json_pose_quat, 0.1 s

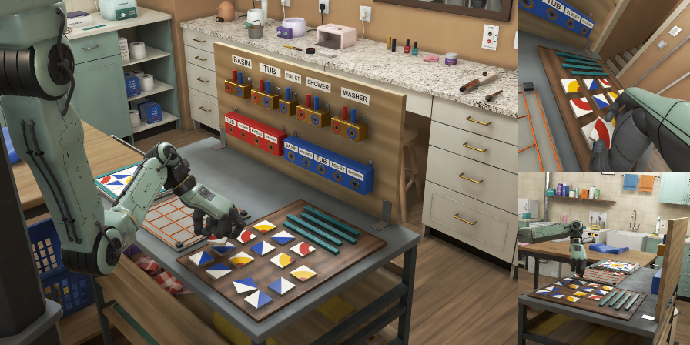R 520 -40 44, 1 -2 -100, 20 -98 2, 25, tips 22 25 130, 22 86 131, 8 53 76, -14 50 68. Base. Camera -563 -786 893, 78 44 -45, 48 -88 -4
{"arm": {"position": [0.520, -0.040, 0.044], "rotation": [0.012, 0.995, 0.101, 0.002], "gripper": 0.025, "thumb": [0.022, 0.025, 0.130], "index": [0.022, 0.086, 0.131], "middle": [0.008, 0.053, 0.076], "ring": [-0.014, 0.050, 0.068]}, "base": [0.000, 0.000, 0.000]}

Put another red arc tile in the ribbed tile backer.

{"arm": {"position": [0.530, 0.004, 0.043], "rotation": [0.003, 0.983, 0.183, 0.005], "gripper": 0.011, "thumb": [0.022, 0.035, 0.126], "index": [0.023, 0.076, 0.127], "ring": [-0.014, 0.052, 0.067]}, "base": [0.000, 0.000, 0.001]}
